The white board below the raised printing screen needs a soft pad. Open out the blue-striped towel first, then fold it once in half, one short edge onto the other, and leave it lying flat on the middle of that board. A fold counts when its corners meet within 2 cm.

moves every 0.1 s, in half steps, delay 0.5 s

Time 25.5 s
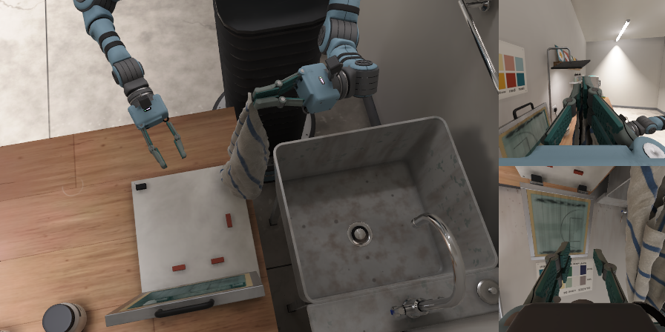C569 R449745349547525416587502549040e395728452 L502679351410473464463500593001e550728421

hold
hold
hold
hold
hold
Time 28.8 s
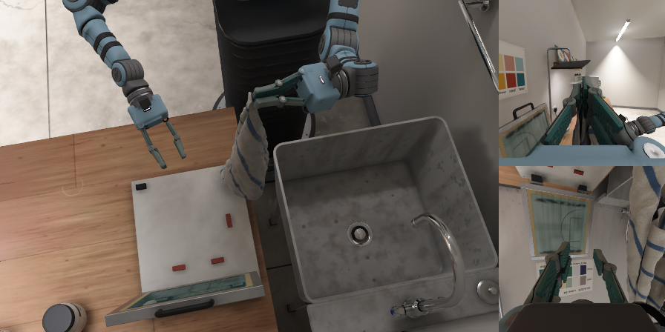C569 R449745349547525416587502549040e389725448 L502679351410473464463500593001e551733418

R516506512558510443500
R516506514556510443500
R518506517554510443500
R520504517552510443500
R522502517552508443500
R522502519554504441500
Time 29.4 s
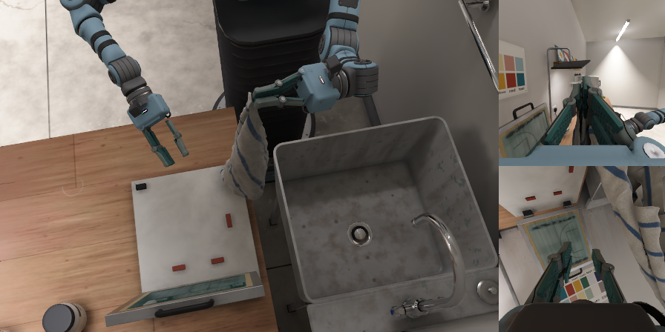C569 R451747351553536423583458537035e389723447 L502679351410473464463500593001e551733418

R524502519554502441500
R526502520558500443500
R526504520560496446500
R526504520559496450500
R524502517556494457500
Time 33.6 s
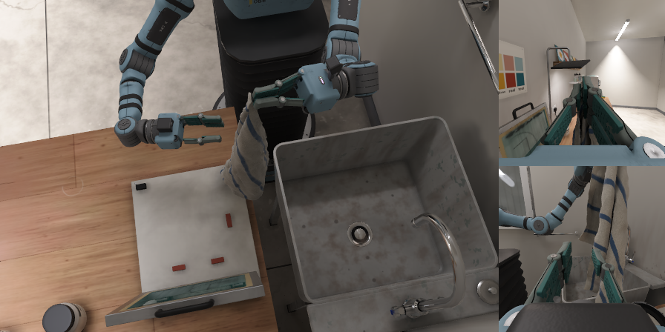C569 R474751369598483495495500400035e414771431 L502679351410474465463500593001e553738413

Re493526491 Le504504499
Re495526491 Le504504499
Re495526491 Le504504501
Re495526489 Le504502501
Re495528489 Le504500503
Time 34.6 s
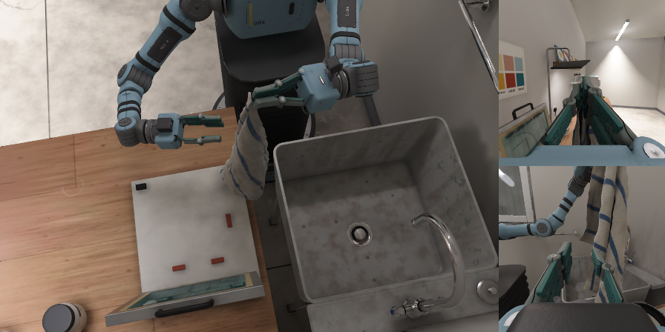C569 R474751369599483495495500400035e409785426 L502679351410474465463500593001e556740411

R500502500e501518492 Le501494508
Re501516494 L502500500e501496508
Re501514494 Le501496506
hold
Re501508496 L500500500e499496504
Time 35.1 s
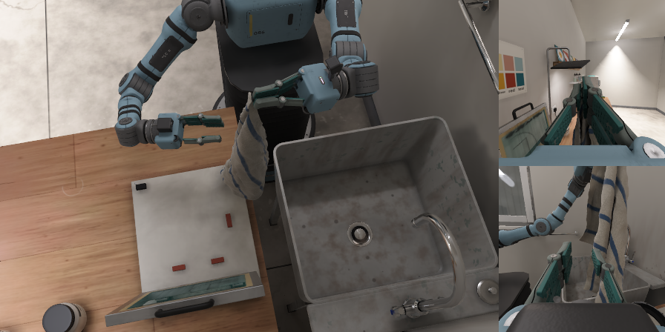C569 R474750369598483495495500400035e409791422 L502679351410473465463500593001e557738413

R502502500 Le499496506
hold
hold
hold
hold
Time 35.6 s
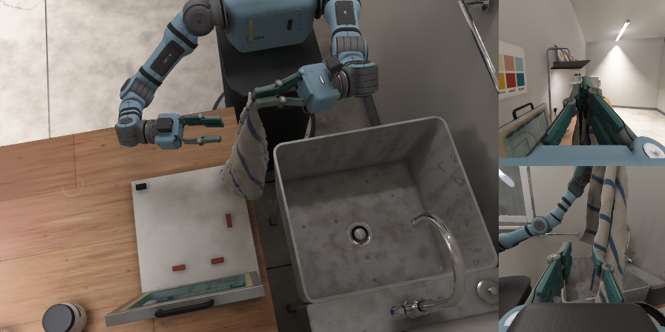C569 R474751369598483495495500400035e409795420 L502679351410473464463500593001e558736415

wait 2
R502500498512504498500 L494502497500496500500
R503502496525510493500 L491504495500492498500
R503502496531512494500 L487506492500490498500
R503502496531510494500 L487504492502490498500
R505502497531510494500 L487504492502490498500
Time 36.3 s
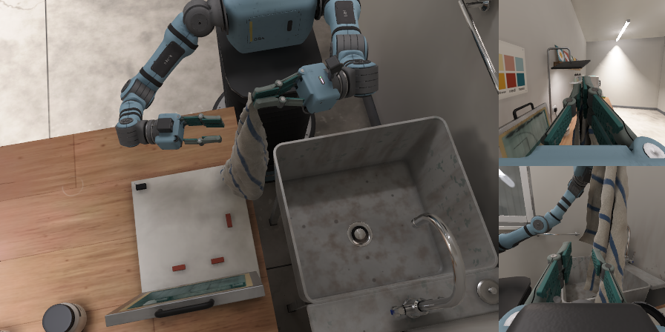C569 R474751369598483495495500400035e409796420 L502679351411473464463500593001e558735416

R505502497529510494500 L489504492500490498500
R505502497529510494500 L489506492500490498500
R505502495529510494500 L489504494502490498500
R505502495529512494500 L489504494502490498500
R503502496531512494500 L489504492500490498500
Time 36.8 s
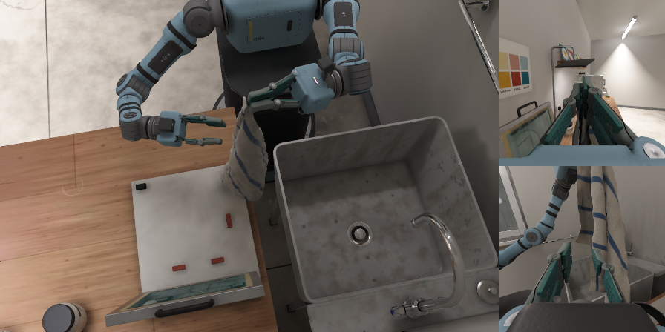C569 R474751368597481484488521403035e405795425 L500680349413475458457499590001e556738415

R503502496531510494500 L489504492500490498500
R505502497527510494500 L489504492500490498500
R504500499517506496500 L487504492500490498500
L489504494502490498500
R500500500
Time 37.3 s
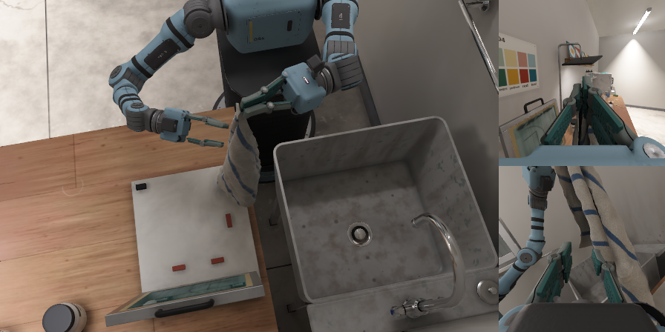C569 R476751366594483469481548414035e400792431 L496682347416477450449499586001e552740415

L498502498500498500500
hold
hold
hold
hold
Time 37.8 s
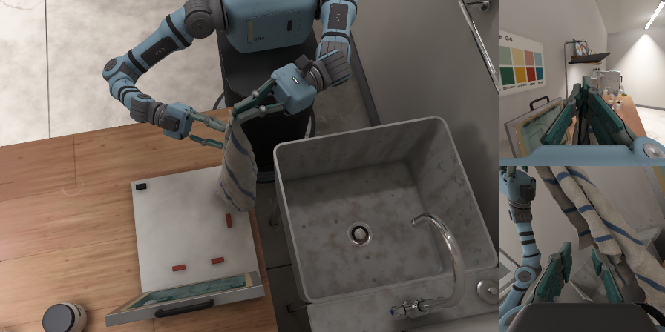C569 R476752366591486460477564427035e396789433 L493683345421479443442500581001e548741415

hold
hold
hold
hold
hold
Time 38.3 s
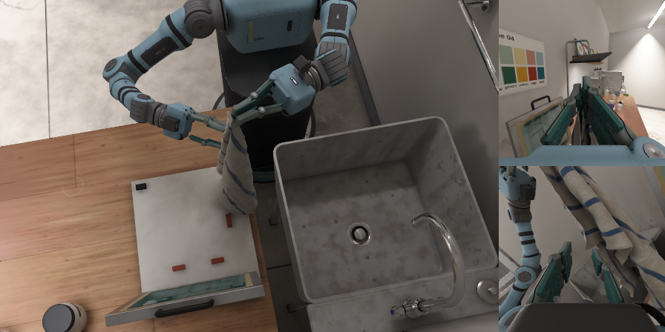C569 R476752366591486460478564427035e396789433 L493683345421479442441500581001e548742415

hold
hold
hold
hold
hold
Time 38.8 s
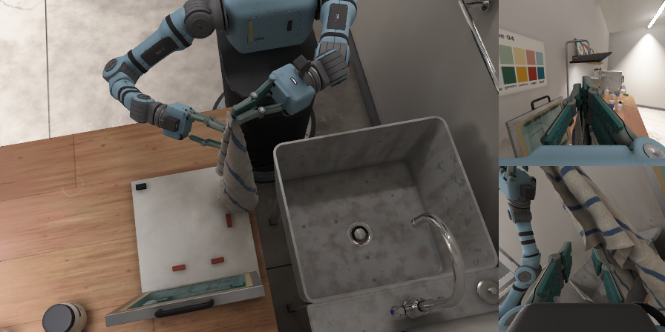C569 R476752366591486460478564427035e396789433 L493683345421479442441500581001e548742415

hold
hold
hold
hold
hold
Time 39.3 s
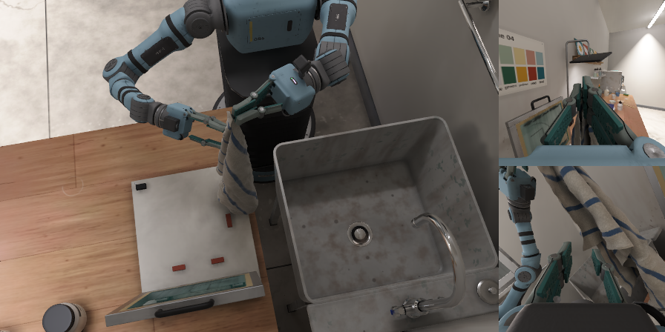C569 R476752366591486460478564427035e396789433 L493683345421479442441500581001e548742415

hold
hold
hold
hold
hold
hold
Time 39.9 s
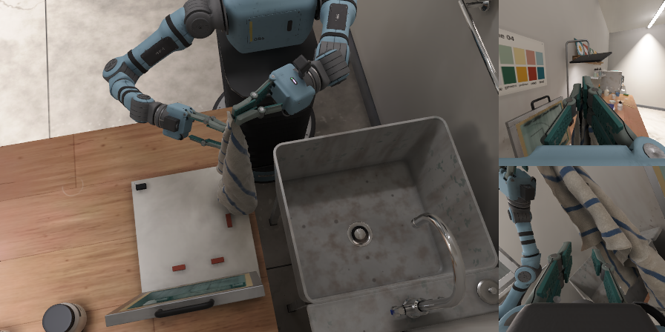C569 R476752366591486460478564427035e396789433 L493683345421479442441500581001e548742415

hold
hold
hold
hold
R505498497498506512500
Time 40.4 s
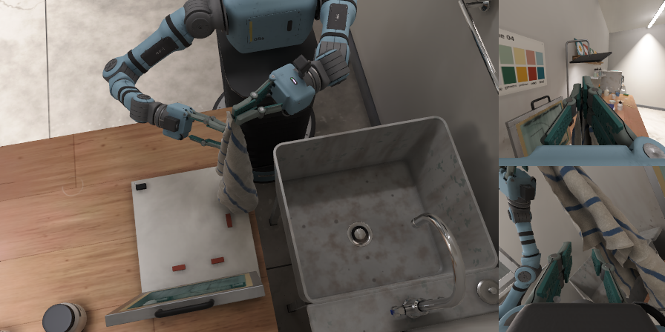C569 R476752366591486460478564427035e396789433 L493683345421479442441500581001e548742415

R507496491497510526500
R508492489494512529500
R508492489494514529500
R508494489494514527500
R508494489495514525497
R510496487498510518500
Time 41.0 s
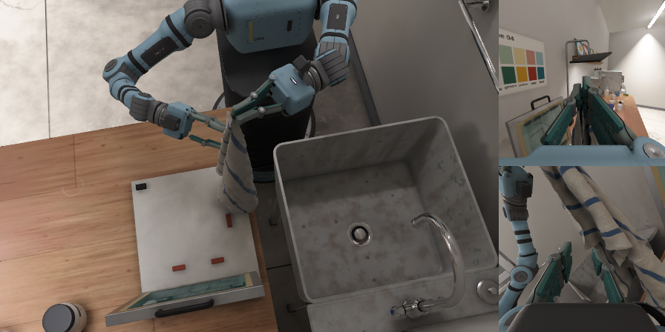C569 R477752365590491458472562427035e397789433 L493683345421479442441500581001e548742415

R516498488499504508495
R518502488
R518502488
R511500493
hold
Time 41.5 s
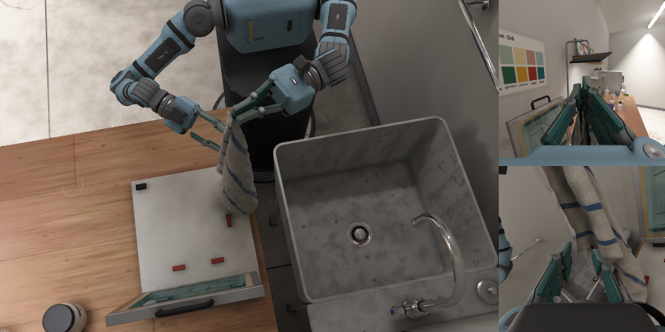C569 R479750362584511447449548429033e403789423 L493683345421479442441500581001e548742415

hold
R500500502500500500482
R502500500
hold
hold
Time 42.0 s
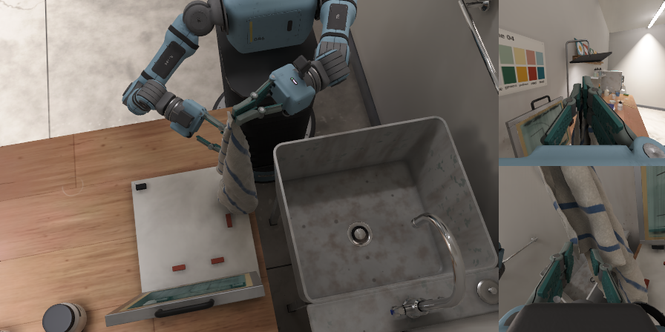C569 R483750359584512447448547429030e412793415 L493683345421479442441500581001e548742415

R500500500500502500494
R502502500500502500494
hold
R502500500500498500495
hold
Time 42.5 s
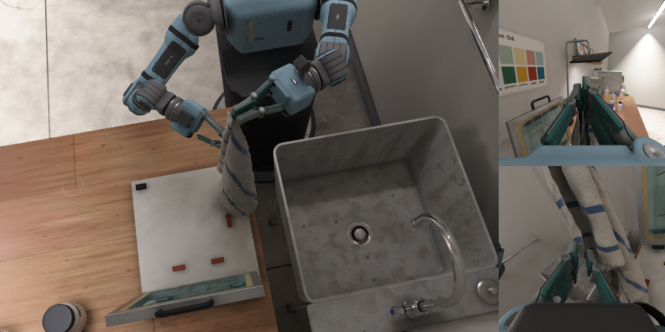C569 R483750359584512447448547429012e412793415 L493683345421479442441500581001e548742415

hold
hold
hold
R483496494495502509500 L500500502500502500500
R464494485488502516500 L502500502500504498500
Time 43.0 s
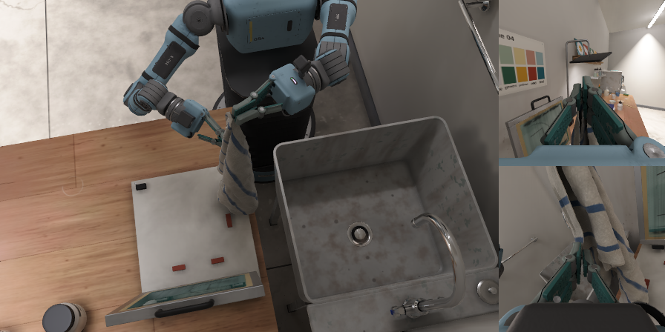C569 R483751359584512447448547429002e412793415 L493683345421479442441500581001e548742415

R452490481483500522500 L501500504501506496500
R448486481481502524500 L499500506503506496500
R444482482478502527500 L499500506503506496500
R440478482476502529500 L501502508503506496500
R436472481474502531500 L501502510501508496500
R432468483473504535500 L498500512501508496500
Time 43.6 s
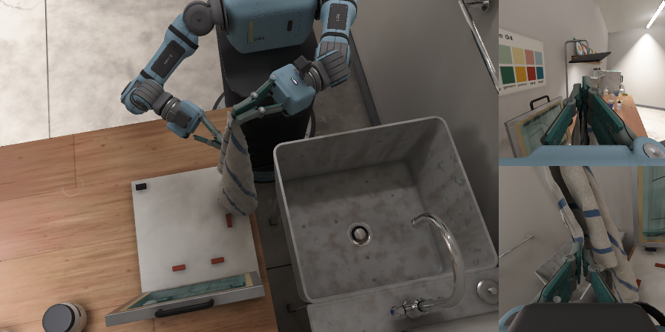C569 R479750357583515446445540427002e410791416 L493683345420480443442500582001e549741415

R429464484471504536500 L498502514503510496500
R429458486471502538500 L498502516503510496500
R431452489468504540500 L498502516503510494500
R431448489468504542500 L500502518503510494500
R434442493468504540500 L499502520503510494500
